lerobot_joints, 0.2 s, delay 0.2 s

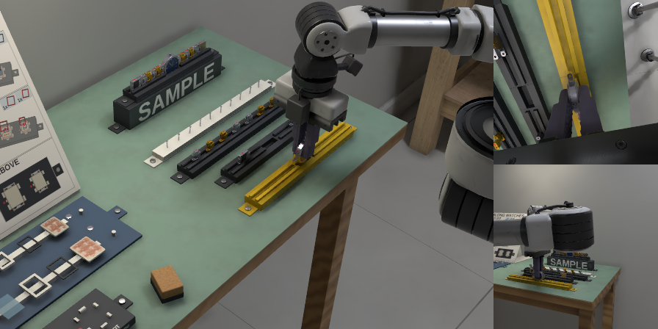R joints 97 95 -82 132 98 -93 -41, 546 -181 863, 1 -1 -100, -97 23 -1, 10. Torso joints 547. Camera 227 855 1688, 29 -72 -63, -90 -42 7
{"j1.pos": 96.7, "j2.pos": 94.5, "j3.pos": -81.7, "j4.pos": 131.9, "j5.pos": 98.1, "j6.pos": -93.0, "j7.pos": -40.8, "grip.pos": 9, "t1.pos": 546.8}

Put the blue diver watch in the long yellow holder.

{"j1.pos": 96.6, "j2.pos": 95.0, "j3.pos": -80.6, "j4.pos": 131.5, "j5.pos": 99.3, "j6.pos": -94.0, "j7.pos": -40.9, "grip.pos": 0, "t1.pos": 546.5}
